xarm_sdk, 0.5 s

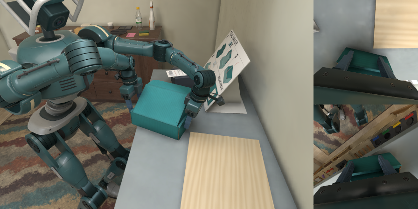R 292 131 55, 12 0 -99, 2 100 0, 70. L 553 137 53, -20 0 -98, -1 -100 0, 70. Base. Camera 756 -532 632, -38 72 -58, 89 45 -4
right.set_servo_cartesian([292.2, 131.2, 54.8, 179.9, 7.2, 178.9])
right.set_gripper_position(542)
left.set_servo_cartesian([553.1, 137.0, 53.2, 179.9, 11.6, -0.5])
left.set_gripper_position(541)
base.move(0.0, 0.0, 0.0)

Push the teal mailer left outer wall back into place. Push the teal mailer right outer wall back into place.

right.set_servo_cartesian([293.2, 95.6, 55.0, 180.3, 7.1, 198.0])
left.set_servo_cartesian([536.1, 187.2, 53.3, 179.6, 11.9, 18.6])
base.move(-0.3, 0.2, 0.0)
